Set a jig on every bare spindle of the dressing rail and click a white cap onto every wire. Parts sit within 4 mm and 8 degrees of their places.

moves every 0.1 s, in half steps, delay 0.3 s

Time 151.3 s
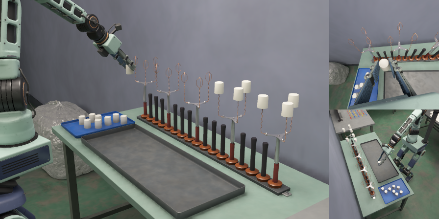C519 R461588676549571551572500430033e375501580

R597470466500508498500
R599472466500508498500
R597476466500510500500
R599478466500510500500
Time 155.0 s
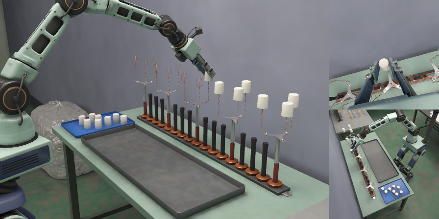C519 R542591647560571538553500415033e423518586

hold
R500498500
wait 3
R502508502
R502514502498500502513
R502512502
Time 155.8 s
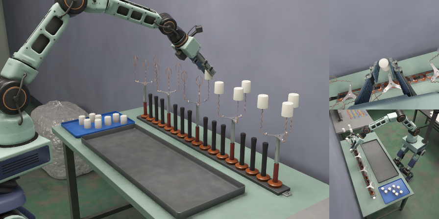C519 R542590647560571538553500415033e422518586

hold
hold
hold
hold
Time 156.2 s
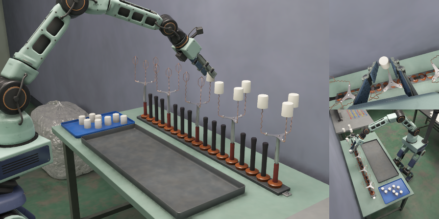C519 R542592647559572537553500415046e423519587

R489484492
R476466488
R449450487
R424450491
R404466506
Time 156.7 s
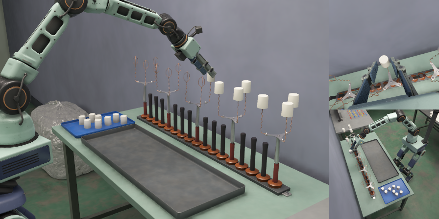C519 R540589646559572537553500415046e422518586

R395490521
R393510533498498500500e422474503
R396518537
R398524540498500502500
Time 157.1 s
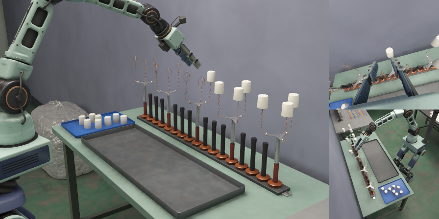C519 R523581646559571537553500415046e409508582

R400526540
R400530542498500502500
R400532542
R402536542
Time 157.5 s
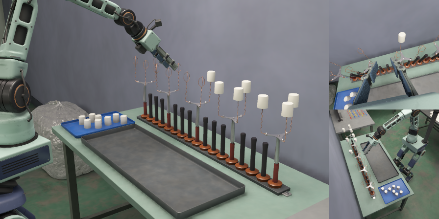C519 R500585655559572537554499416046e393503583

R404536543498498500500
R406538543
R404540543
R406542543500498500500
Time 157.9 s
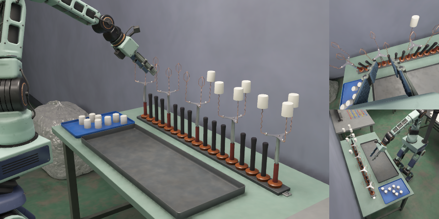C519 R478592664559572537554499416046e378504587

R408544543
R410544544500498500500
R408546543500496500500
R410548542
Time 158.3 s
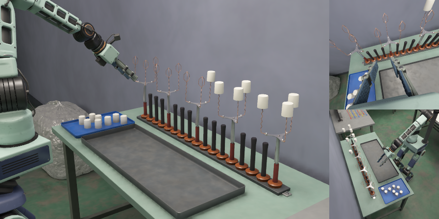C519 R457601674558572537555499417046e363508593

R410552544502498500500
R412552544502496500500
R414554542
R414558542500498500500
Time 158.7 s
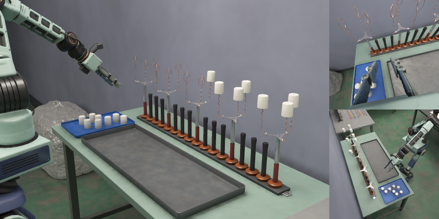C519 R437612684558572539557499418046e348516599

R416560543500496500500
R418566539502496500500
R425570536
R438578530502498500500
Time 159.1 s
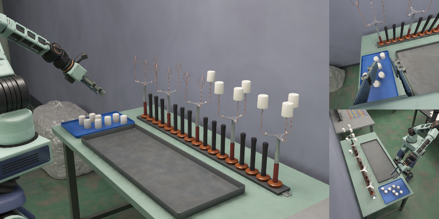C519 R418624694557571540558499419046e334528604

R454582523
R476564512500498500500
R491540505
R500518500
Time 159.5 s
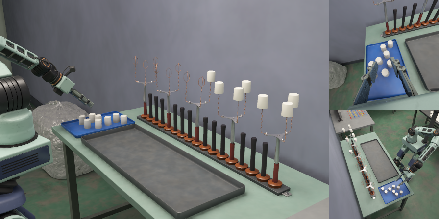C519 R403640701557571542559500419046e324544608

R500506500
hold
hold
hold
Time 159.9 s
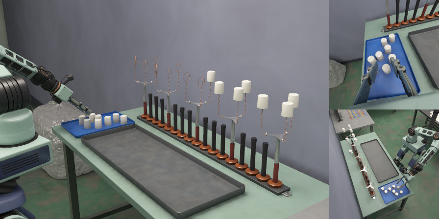C519 R401648702557571542560499420046e322551610

R500512500
R500526500
R500538502502498500497
R500542502
R500538500500500500500
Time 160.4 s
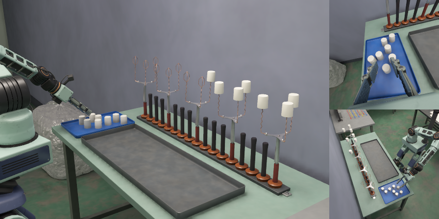C519 R401649702557571542560500420046e322552611

R498528500
R500522498
R500518500
R500510500
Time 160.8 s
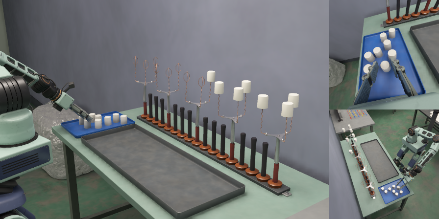C519 R401657703556571543560500420043e321558613

hold
hold
R500500500500500500460
R500500500500500500460
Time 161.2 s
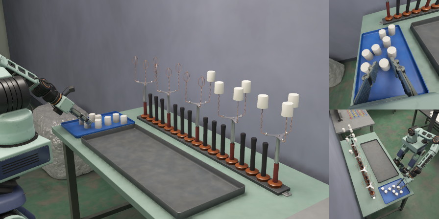C519 R401661703556571543560500420043e321561614

R500500500500500500460
hold
hold
hold
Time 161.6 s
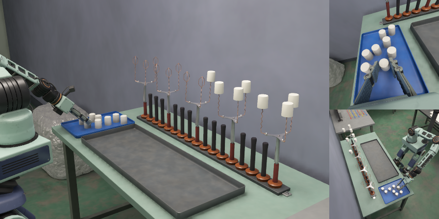C519 R401661703556571543560500420033e321560614

R500482500
R500458500
R505430497
R515410492
R534408479
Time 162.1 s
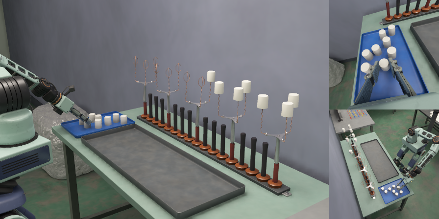C519 R401660703556570543560500420032e321559613

R554416468500502500500
R569428461
R576436456498502500500
R581446453498504500500
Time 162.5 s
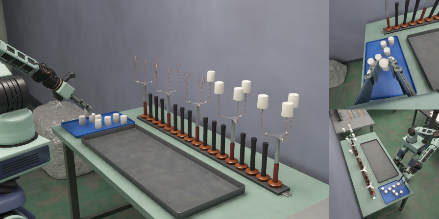C519 R404642700556571543561500420032e324545609

R583452451
R584456449
R586456449500502500500
R586458449500504500500
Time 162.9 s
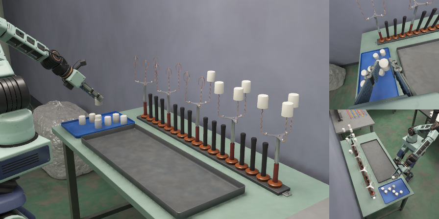C519 R421628690557571542559500419032e335529605

R586458449
R586458449
R586458449500502500500
R585456451500504500500
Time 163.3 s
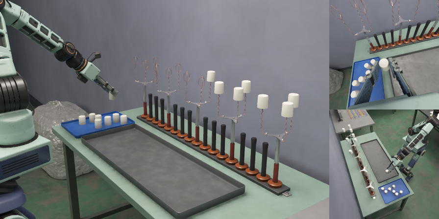C519 R440618679557571541558500418032e349517600

R585456451
R585456451
R585456453500502500500
R585454453
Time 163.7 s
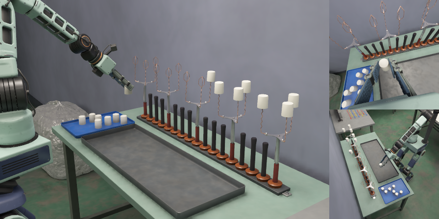C519 R458608667558571540557500418032e364507592

R585456453500502500500
R587452452
R587454452500502500500
R587452452
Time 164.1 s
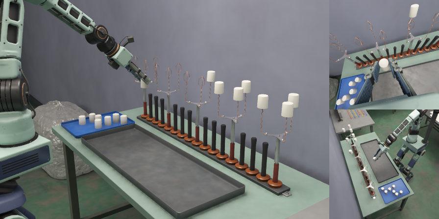C519 R477599656558571539555500417032e379502583

R587454454500502498500
R587454452
R587456452
R589456450502502500500
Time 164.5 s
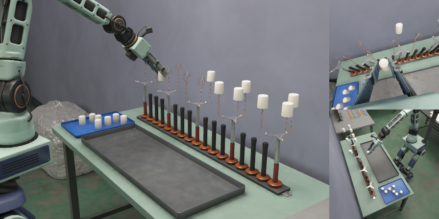C519 R496588646559571538555500416032e391499574

R589462452
R587472454502502498500e546516504
R578486456e544518505
R549504472500502498500e532514501
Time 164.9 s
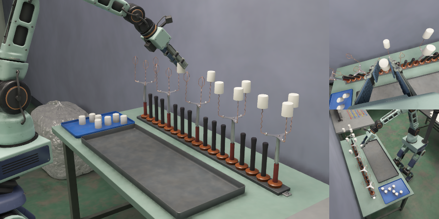C519 R515578635559571538554500416032e400500569

R522518488e518508501
R504514499
hold
hold
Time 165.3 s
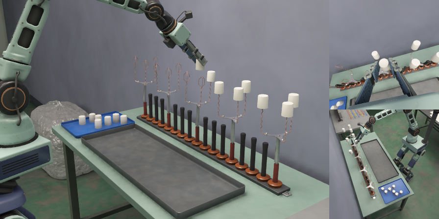C519 R531575626560571538553500415032e410504570

hold
R500502500
hold
hold
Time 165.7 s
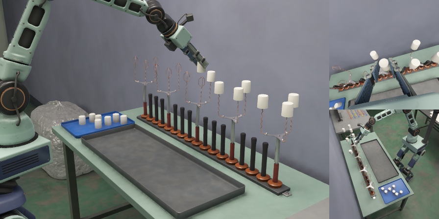C519 R532577625560570537553500415032e410504570

R500500500
R500502500
R500516500
R498532498
R496544497500498502500
R494548497
R492548497
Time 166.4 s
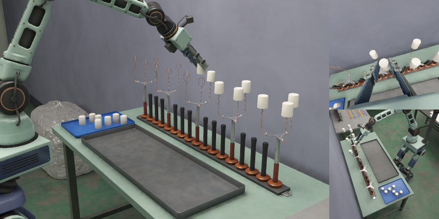C519 R532579625560570537553500415032e411504570

R493540495
R494532497
R498526500
R497524504
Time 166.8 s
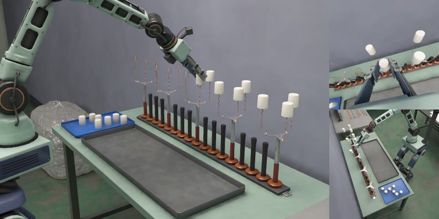C519 R530590625560571538553500415032e414505569

R497520506
R497510508
R497500508497500504500
R499492506
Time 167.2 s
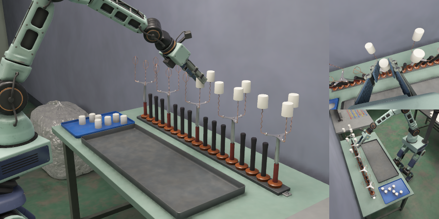C519 R531592623561570538553500415032e415505568

R500488502
hold
R500494500
hold
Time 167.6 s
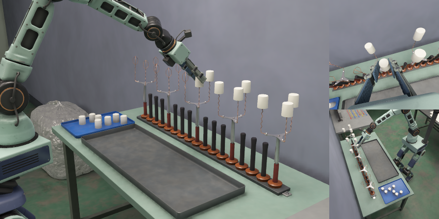C519 R530591625560571537553499415032e414505569

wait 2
R500506500500494498500
R500510500501488496513
R500506498502492498500
R500500500
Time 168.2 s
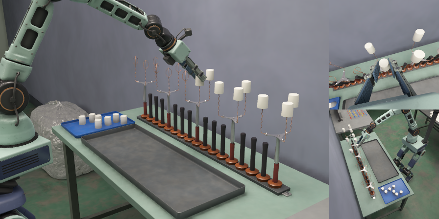C519 R530590624560571537553499415032e413505569

hold
hold
hold
R489484492
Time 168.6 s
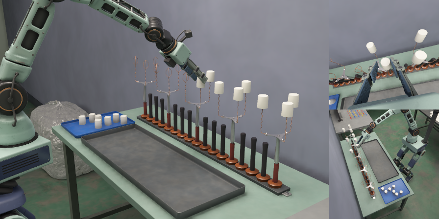C519 R530591624559570540557499418045e415505566

R476468488
R450456494500496500500
R428458506498494502500
R416482531498490502500
